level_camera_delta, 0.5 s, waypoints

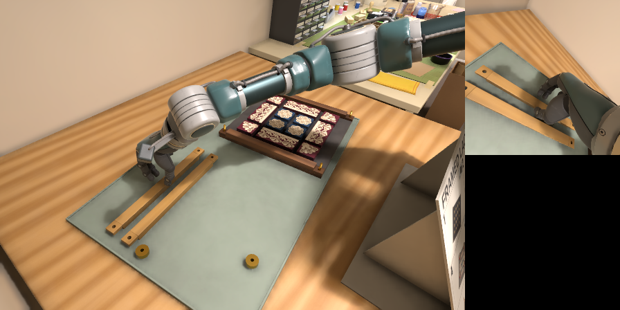R -146 476 458, 4 100 -2, -85 4 53, 26, tips 15 26 124, 23 67 125, 7 67 125, -10 40 66, -21 39 60. Base. Camera 522, 2 66 75, 100 -3 0

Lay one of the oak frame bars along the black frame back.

R500518500500500500499t500500500i500500500m500500500r500500500l500500500
